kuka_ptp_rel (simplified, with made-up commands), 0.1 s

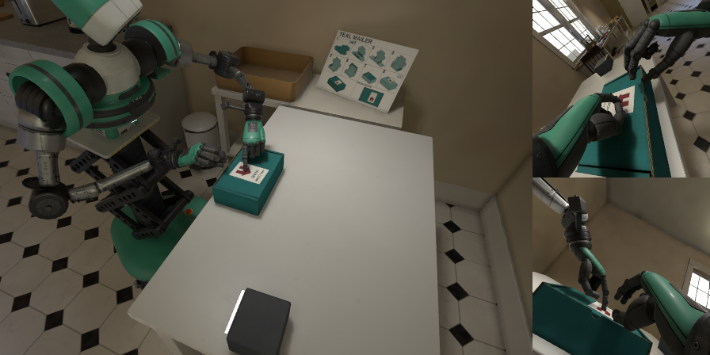R joints 1 29 -48 126 94 39 -85, 441 0 857, 85 28 -44, 44 7 89, 16, tips 15 31 124, 24 63 125, 6 62 125, -10 40 66, -21 39 60. L joints 60 54 -59 109 84 -50 -24, 502 87 820, 7 -15 -99, -39 91 -16, 0, tips 33 -78 95, 26 -111 121, 5 -40 64, -10 -38 59, -22 -38 54. Torso joints 187. Base. Camera 867 -607 1476, -29 66 -69, 92 40 1

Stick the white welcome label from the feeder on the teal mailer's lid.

R: GRIP(16.4)
L: PTP_REL {A1 -0.50, A2 0.77, A3 0.02, A4 1.34, A5 -0.49, A6 0.34, A7 0.76}
